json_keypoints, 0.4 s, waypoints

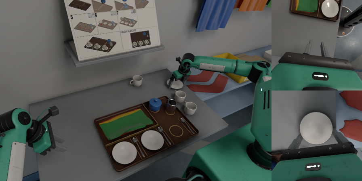R 693 -279 21, 17 0 -99, 0 -100 0, 109. L 443 487 156, 1 -49 -87, -100 0 -1, 30. Base. Camera 0 461 774, 65 -39 -65, -46 -88 8
{"right": {"points": [672.5, -278.6, 139.7, 692.5, -213.8, 21.4, 693.1, -343.2, 21.4]}, "left": {"points": [442.3, 545.4, 260.9, 418.5, 486.8, 156.0, 468.4, 487.0, 156.4]}, "base": [0.0, 0.0, 0.000]}

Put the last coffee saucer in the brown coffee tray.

{"right": {"points": [669.5, -275.7, 164.7, 689.3, -212.9, 46.6, 690.9, -337.9, 46.5]}, "left": {"points": [442.6, 544.7, 261.3, 418.8, 486.8, 156.0, 468.3, 486.9, 156.4]}, "base": [0.0, -0.1, 0.000]}
